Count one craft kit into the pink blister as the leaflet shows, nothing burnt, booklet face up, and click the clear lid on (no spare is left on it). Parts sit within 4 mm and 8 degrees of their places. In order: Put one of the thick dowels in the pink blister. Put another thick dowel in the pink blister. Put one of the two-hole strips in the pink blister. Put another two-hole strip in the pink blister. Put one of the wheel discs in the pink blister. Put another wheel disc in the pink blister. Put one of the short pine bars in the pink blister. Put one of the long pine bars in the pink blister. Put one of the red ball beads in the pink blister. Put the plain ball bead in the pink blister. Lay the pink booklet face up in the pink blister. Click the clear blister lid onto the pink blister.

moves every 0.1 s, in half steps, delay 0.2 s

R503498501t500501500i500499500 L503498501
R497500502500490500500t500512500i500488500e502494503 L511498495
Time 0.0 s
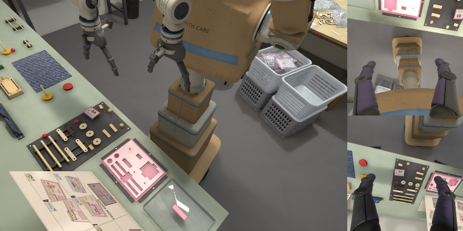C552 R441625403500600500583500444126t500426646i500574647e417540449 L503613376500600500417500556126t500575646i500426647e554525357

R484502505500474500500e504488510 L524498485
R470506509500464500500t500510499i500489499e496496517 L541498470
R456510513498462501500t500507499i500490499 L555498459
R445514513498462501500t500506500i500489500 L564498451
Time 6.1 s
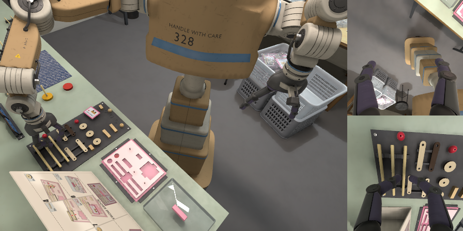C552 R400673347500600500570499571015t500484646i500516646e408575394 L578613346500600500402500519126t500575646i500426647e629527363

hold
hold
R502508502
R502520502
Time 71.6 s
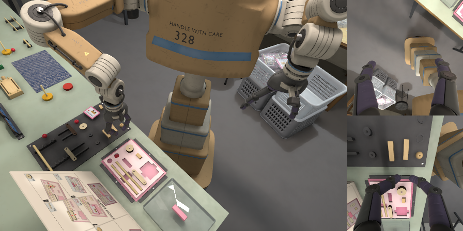C552 R455672366500600499573500568018t500482646i500517647e413577388 L578613346500600500402500519126t500575646i500426647e629526362

R472504532502502500500
R487506518502502500500
R495504509
hold
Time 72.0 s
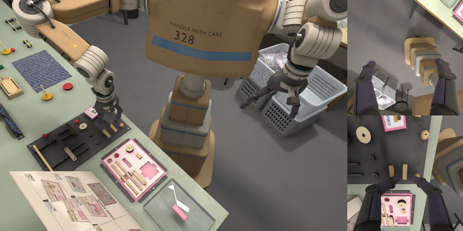C552 R448673373500600500574500567018t500482646i500517647e407578395 L578613346500600500402500519126t500575646i500426647e629526362

hold
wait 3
R502498500
hold
hold
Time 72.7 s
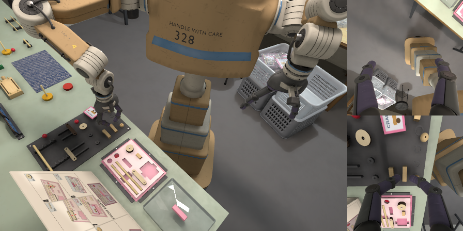C552 R448674373500600500574500567018t500482646i500517647e407578395 L578613346500600500402500519126t500575646i500426647e629526362

R500496502
hold
R500500502
R502512502
R502524500
R502528500500498500500
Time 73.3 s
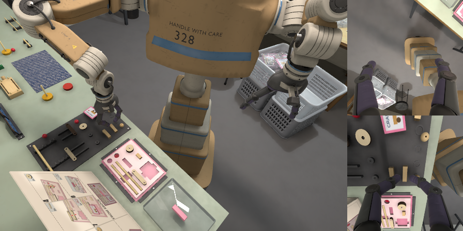C552 R448675373500600500574500567018t500482646i500517647e407579395 L578613346500600500402500519126t500575646i500426647e629526362

R500528502
R500520502
R502512502
hold
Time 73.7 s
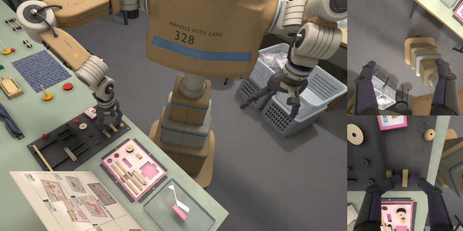C552 R448681373500600500574500567018t500482646i500517647e408583394 L578613346500600500402500519126t500575646i500426647e629526362

hold
R500498502
hold
Rt500506500i500495500
hold
Ri500495500
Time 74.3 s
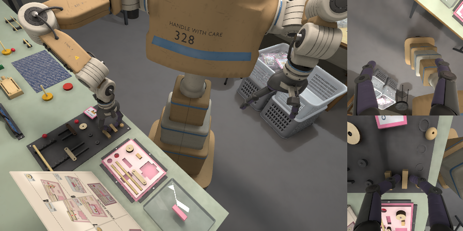C552 R448682373500600500574500568017t500483646i500517647e408584394 L578613346500600500402500519126t500575646i500426647e629526362

Rt500503500i500495500
Rt500503498i500495498
Rt500507497i500490496
Rt500509496i500487494
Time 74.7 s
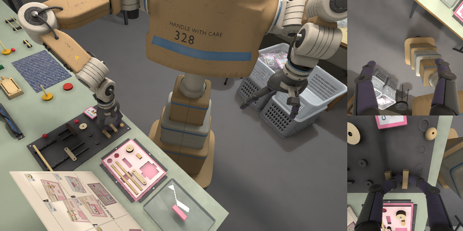C552 R448682373500600500574500568010t500487647i500513647e408584394 L578613346500600500402500519126t500575646i500426647e629526362

hold
Rt500509496i500487494
Ri500487495
hold
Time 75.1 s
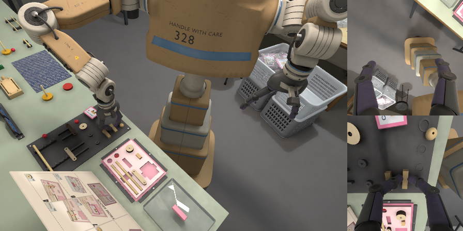C552 R448682373500600500574500568007t500488646i500512646e408584394 L578613346500600500402500519126t500575646i500426647e629526362

R502494502
R500480502
R502466498e496474499
R510454484500498500500e508464485
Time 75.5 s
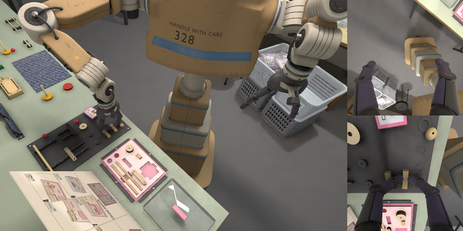C552 R448681373500600500574500568007t500488646i500512647e408583395 L578613346500600500402500519126t500575646i500426647e629526362

R521450465e518468473
R533466438500498500500e540482454
R541486419500496500500
R544496413
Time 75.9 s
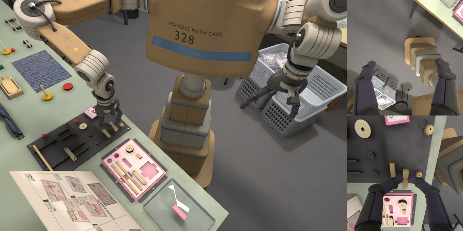C552 R451672367500600500573500568007t500488646i500512647e412577389 L578613346500600500402500519126t500575646i500426647e629526362

R546498414500498500500
R546498412
R542498417498498500500
R535512434498496500500
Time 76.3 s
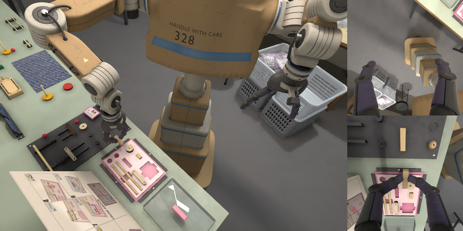C552 R460672347500600501572499570007t500488646i500512647e427577377 L578613345500600500402500519126t500575646i500426647e629526362

R523526454
R511528478
R501520494498498500500
R498512502
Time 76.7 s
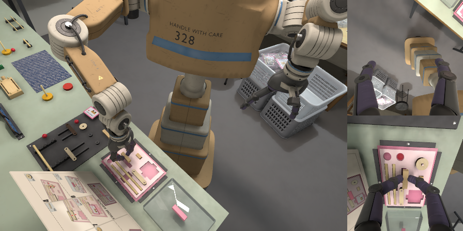C552 R466675335500600501570499571007t500489646i500512647e437580371 L579613345500600500402500519126t500575646i500426647e629526362

hold
R500498502498500500500
hold
hold
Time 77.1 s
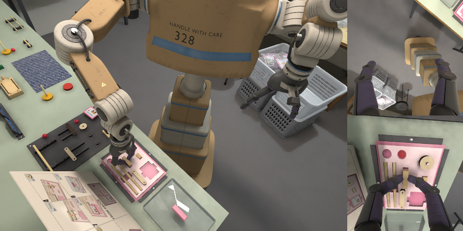C552 R467678334500600500570500572007t500489646i500512647e439582371 L579613346500600500402500519126t500575646i500426647e629526362

R499500504
R499506504
R499508504
R500506502
